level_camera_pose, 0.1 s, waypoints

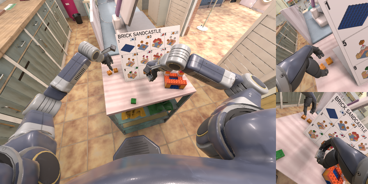R 74 413 367, -1 100 0, -42 0 91, 25, tips 15 27 124, 24 67 126, 6 67 125, -10 42 56, -22 41 51. L -188 454 509, 21 98 7, 22 2 -97, 49, tips 15 -15 125, 24 -78 125, 7 -79 125, -10 -40 66, -21 -39 60. Base. Camera 1389, 0 84 54, 100 0 0
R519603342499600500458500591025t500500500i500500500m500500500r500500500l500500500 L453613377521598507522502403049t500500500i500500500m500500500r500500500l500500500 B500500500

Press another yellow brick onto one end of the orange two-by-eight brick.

R533603343500600500472500596010t504537484i498478492m499481491r500501499l501499501 L456617384523597508533501405049t500501499m499499501r500500499l500499499
